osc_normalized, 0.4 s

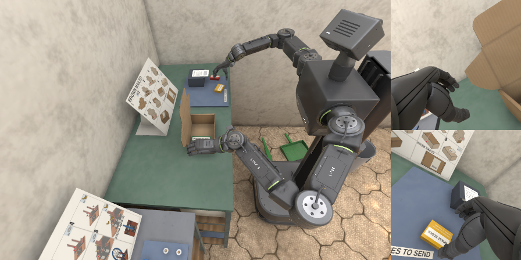R 496 -413 110, 4 10 -99, 93 -36 0, 70, tips 13 -2 105, 17 81 105, 4 80 105, -10 81 102, -23 82 89. L 592 203 168, 45 -20 -87, -89 -9 -44, 44, tips 12 -11 105, 18 -68 106, 4 -68 106, -10 -68 103, -23 -70 91. Base. Camera 486 679 844, 14 -65 -75, -99 -9 -10

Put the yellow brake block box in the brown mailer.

[0.013, 0.008, -0.236, 0.000, 0.002, 0.013, -0.75, 0.000, 0.000, 0.000, 0.000, 0.000, 0.000, 0.000, 0.000, 0.000, 0.000, 0.000, 0.000, 0.000, 0.000, 0.000, 0.000, 0.000, 0.000, 0.000, 0.000, 0.000, -0.10, 0.000, 0.000, 0.000, 0.000, 0.000, 0.000, 0.000, 0.000, 0.000, 0.000, 0.000, 0.000, 0.000, 0.000, 0.000, 0.000, 0.000, 0.000]
